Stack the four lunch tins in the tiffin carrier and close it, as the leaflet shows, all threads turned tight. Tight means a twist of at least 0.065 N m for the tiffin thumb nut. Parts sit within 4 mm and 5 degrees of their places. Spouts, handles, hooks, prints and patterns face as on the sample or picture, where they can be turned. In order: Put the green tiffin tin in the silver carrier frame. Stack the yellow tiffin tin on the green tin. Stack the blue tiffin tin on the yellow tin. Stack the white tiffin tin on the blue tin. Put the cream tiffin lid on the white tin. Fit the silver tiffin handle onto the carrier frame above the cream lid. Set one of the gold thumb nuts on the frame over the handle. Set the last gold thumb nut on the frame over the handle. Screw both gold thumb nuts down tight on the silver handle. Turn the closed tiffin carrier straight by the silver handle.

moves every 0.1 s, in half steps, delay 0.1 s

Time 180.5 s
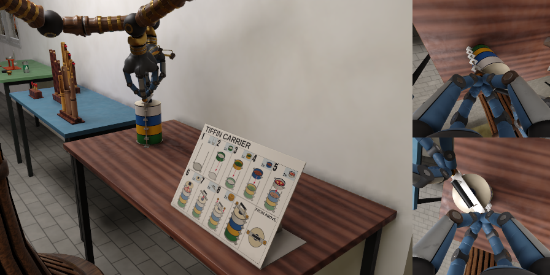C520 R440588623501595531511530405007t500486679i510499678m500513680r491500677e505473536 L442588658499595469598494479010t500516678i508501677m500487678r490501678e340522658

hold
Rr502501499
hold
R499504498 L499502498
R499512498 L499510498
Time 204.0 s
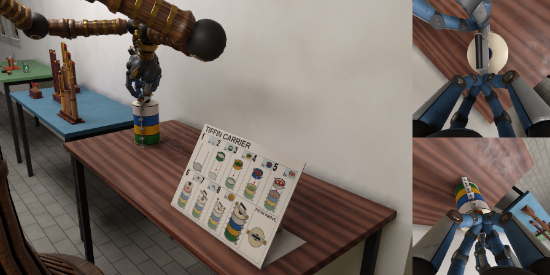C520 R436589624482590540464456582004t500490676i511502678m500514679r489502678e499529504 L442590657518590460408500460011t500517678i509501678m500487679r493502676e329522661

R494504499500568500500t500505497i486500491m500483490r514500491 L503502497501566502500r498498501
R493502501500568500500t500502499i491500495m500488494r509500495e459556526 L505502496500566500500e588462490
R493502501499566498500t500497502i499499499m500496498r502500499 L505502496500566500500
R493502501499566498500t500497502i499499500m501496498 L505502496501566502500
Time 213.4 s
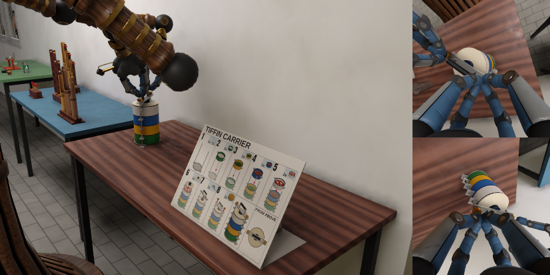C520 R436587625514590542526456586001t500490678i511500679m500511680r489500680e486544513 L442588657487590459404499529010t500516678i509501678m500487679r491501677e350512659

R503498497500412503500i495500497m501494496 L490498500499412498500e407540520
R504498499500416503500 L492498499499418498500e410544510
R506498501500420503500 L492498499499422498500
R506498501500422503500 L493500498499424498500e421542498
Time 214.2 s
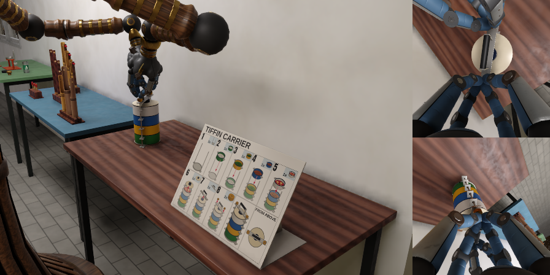C520 R436588624471590533440456567003t500489678i512500680m500512680r489500680e503520508 L441589657529590467426500433010t500516678i509501678m500487679r491501677e318528660

R499512498500498500500 L499516498
R499510498500504500500t500501499m500493496r506501496 L499510498500504500500
R497508500500512500500m500493496 L500508497500512500500
R496508498498526501500t500503498i489499494m500488493r511500493 L502506499500526500500e531482506
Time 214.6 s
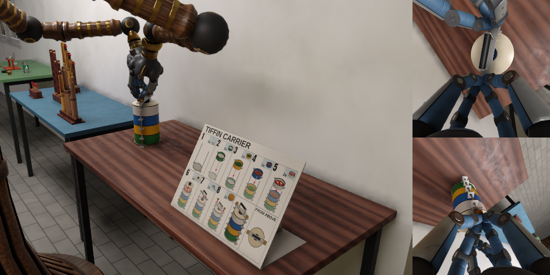C520 R436589624471590533440456567002t500491677i511501679m500512680r489501680e503520508 L441590657529590467425500434010t500516678i509501678m501487679r493501675e318528660

R496508498498542501500t500508496i483499490m500481489r518500490 L502506499498542501500
R496506498500556500500t500509495i480499488m500479487r520499488 L504506499498556501500
R494506499500564500500t500509495 L506506498500564500500
R494506499500566500500 L505506496500566500500
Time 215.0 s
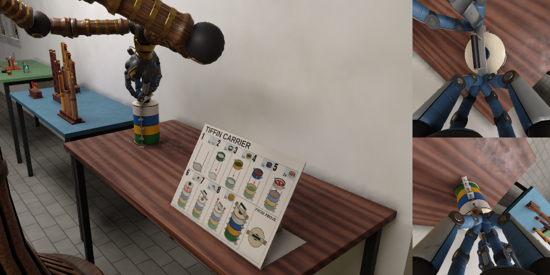C520 R436589624485590541471456585000t500492676i510501679m500511679r490501679e498530505 L441590657514590458405500468010t500516678i510501678m501487679r493501675e330522661

R494506499500566500500t500509495m500479488r520499488 L503506495500566500500e586462494
R494506502499568498500 L503506495501566502500
R494506502499568498500e452554537 L503506495501568502500
R494506502502566499500t500508496i482499490m500481489r518499489 L502506493500568500500
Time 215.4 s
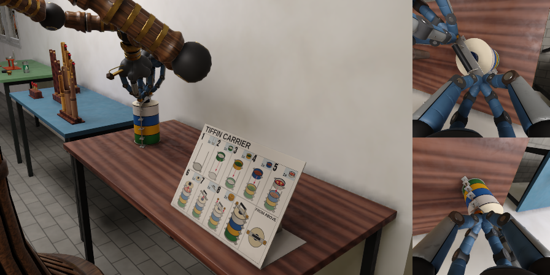C520 R436589624507590543515457589000t500492677i510501679m500511680r490501679e489542509 L442590657493590457401500517010t500516678i510501678m501487679r493501675e347514659

R495506504502566499500t500505498i487499493m500487492r513499493 L504506492500566500500
R495506504500568500500t500503499i491499495m500490494r510499495e443546550 L502506490501566502500
R497506505500568500500i491499495 L501506492501568502500
R497506505502568499500i490499495m500488494r511499494 L500506490498568501500
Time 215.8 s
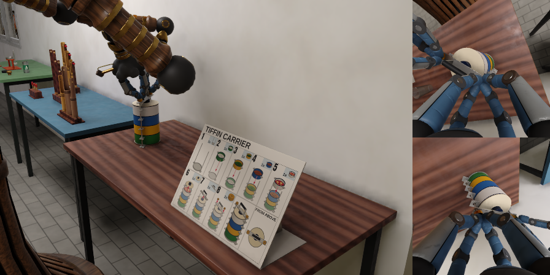C520 R436589624526590534555457571001t500491677i511501679m500512680r489501680e477552519 L442590657474590466421500561010t500516678i510501678m501487679r493501675e361509654

R497506505502564499500t500504498i488499494m500487493r513499493e441532551 L500504490498564501500e554480474
R497506503502556499500t500505498i487499493m500486492r514499492 L498504491501554502500
R497508503502542499500 L496504493501540502500
R498506501500522497500t500502499i490499495m500489494r510499494 L498504494498522501500
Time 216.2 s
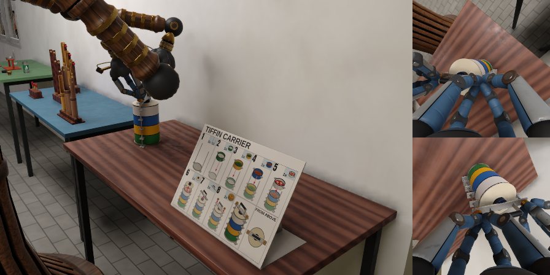C520 R436589624538590521579457544000t500492677i511502679m500512680r489501680e466557528 L442590657462590479451500587010t500516678i510501678m501487679r493501675e368505651

Rt500502499 L496504495498508501500
hold
hold
hold
R500506503501514502500e511482517 L496504495500512500500
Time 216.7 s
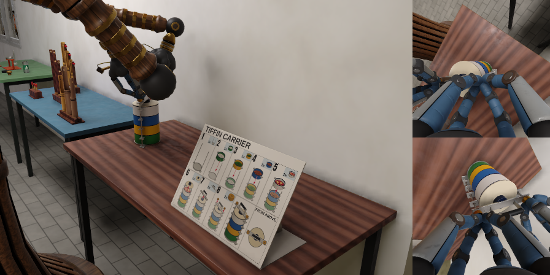C520 R436589624539590520579456542000t500492677i511502680m499512680r489501680e465557529 L442590657461590480453500588010t500516678i510501678m501487679r493501675e369505651

R500508503501526502500e535450539 L496504493500526500500
R500508503500530500500e545432551 L496504493498530501500
R500506503500528500500e535438549 L498504494498528501500
R500506503500518500500e519464529 L496504495498518501500
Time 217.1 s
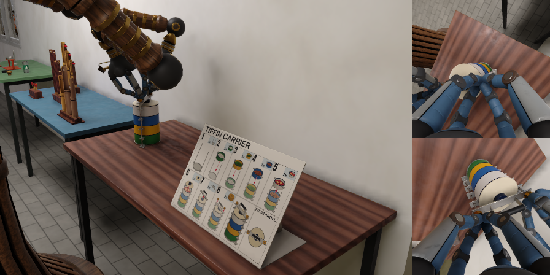C520 R436589624542590513585456528000t500492677i511502680m500512680r489502680e473545539 L442590657459590487469500595010t500516678i510501678m501487679r493501675e370504650

hold
hold
R501506502
hold
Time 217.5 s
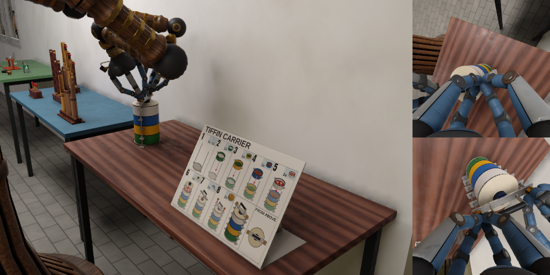C520 R436589624542590511587457524000t500492677i511502680m500512680r489502680e474544540 L442590656458590489474500596010t500516678i510501678m501487679r493501675e370504650

R501498502e507488505 L496494495
R501488502e516474510 L496484495
R498486501502496499500e522468511 L496482498500496500500
R496488498502488499500t500504498i489499494m500488494r512499494e527468504 L497486500500486500500r500499500
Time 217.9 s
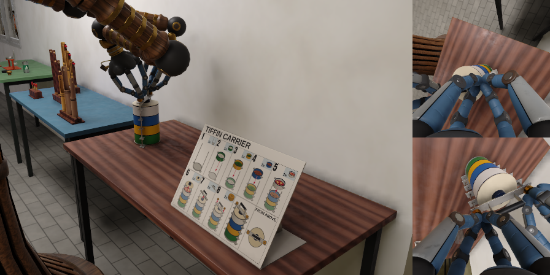C520 R436588625542590512586456525001t500491678i511501680m500512680r489501680e477539542 L442588656458590488472500596011t500516678i509501678m500487679r491501676e370503651

R499494496501462502500t500505497i488499493m500487493r513499493e542464481 L497494500500462500500
R501498494501434502500i489499494m500488494r512499494 L497498500500434500500
R502498493500414500500t500502499i493499496m500493496r507500496e574444439 L495500504500414500500e466522515
R502498493500404500500t500501499i494500496 L494500505499404498500
